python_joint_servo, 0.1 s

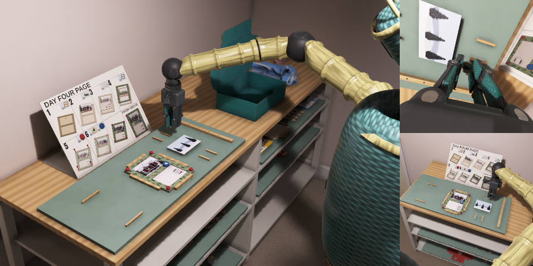R joints 100 34 68 75 103 77 -51, 908 -220 81, 0 0 -100, 100 -2 0, 22. Torso joints 597. Camera -69 1143 1044, 45 -73 -52, -84 -54 3
arm.servo_j([1.753, 0.591, 1.190, 1.311, 1.796, 1.341, -0.886])
arm.gripper.move(0.022)
torso.move(0.597)

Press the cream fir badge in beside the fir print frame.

arm.servo_j([1.761, 0.556, 1.190, 1.370, 1.799, 1.328, -0.797])
arm.gripper.move(0.013)
